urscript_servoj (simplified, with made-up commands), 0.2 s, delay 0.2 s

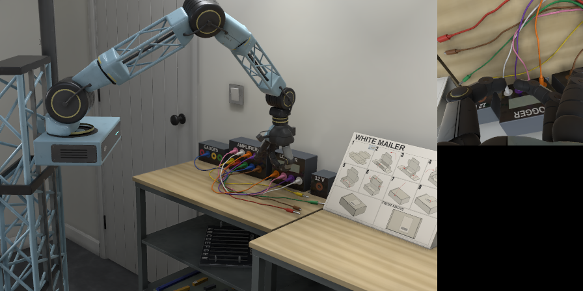R joints -2 53 28 90 -29 41 -76, 764 281 108, 4 8 -100, -46 89 5, 12, tips 0 -19 158, 30 122 159, 0 17 160, -30 125 157. Torso joints 655. Base. Camera 548 -1797 757, -1 97 -26, 100 1 1
servoj([-0.0351, 0.9298, 0.4871, 1.5660, -0.5108, 0.7104, -1.3273])
rq_move(234)
set_thumb([0.000, -0.019, 0.158])
set_index([0.030, 0.122, 0.159])
set_middle([0.000, 0.017, 0.160])
set_ring([-0.030, 0.125, 0.157])
set_torso([0.655])
set_base([0.000, 0.000, 0.0000])

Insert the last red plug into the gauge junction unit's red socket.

servoj([-0.0136, 0.8949, 0.3532, 1.6121, -0.3774, 0.6593, -0.9778])
rq_move(235)
set_index([0.030, 0.125, 0.156])
set_middle([0.000, 0.016, 0.160])
set_ring([-0.030, 0.125, 0.156])
